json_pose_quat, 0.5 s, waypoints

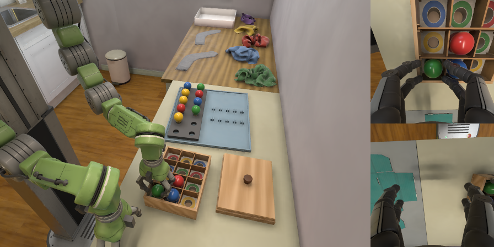R 459 -294 147, 0 0 -100, 0 100 0, 126, tips 18 -74 147, 18 74 147, -18 74 147, -18 -74 147. L 482 -89 81, -1 0 -100, 100 -6 -1, 43, tips 19 29 146, 18 -30 147, -18 -28 146, -18 29 147. Base. Camera 679 -495 784, -17 72 -67, 97 23 0
{"right": {"position": [0.459, -0.294, 0.147], "rotation": [0.001, 0.000, -1.000, -0.001], "gripper": 0.126, "thumb": [0.018, -0.074, 0.147], "index": [0.018, 0.074, 0.147], "middle": [-0.018, 0.074, 0.147], "ring": [-0.018, -0.074, 0.147]}, "left": {"position": [0.482, -0.089, 0.081], "rotation": [0.003, -0.728, -0.685, 0.002], "gripper": 0.043, "thumb": [0.019, 0.029, 0.146], "index": [0.018, -0.030, 0.147], "middle": [-0.018, -0.028, 0.146], "ring": [-0.018, 0.029, 0.147]}, "base": [0.000, 0.000, 0.000]}

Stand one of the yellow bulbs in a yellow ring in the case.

{"right": {"position": [0.460, -0.294, 0.147], "rotation": [0.000, 0.000, -1.000, 0.000]}, "left": {"position": [0.483, -0.068, 0.101], "rotation": [0.002, -0.728, -0.685, 0.003], "gripper": 0.042, "index": [0.018, -0.030, 0.146], "middle": [-0.018, -0.029, 0.147], "ring": [-0.018, 0.029, 0.146]}}
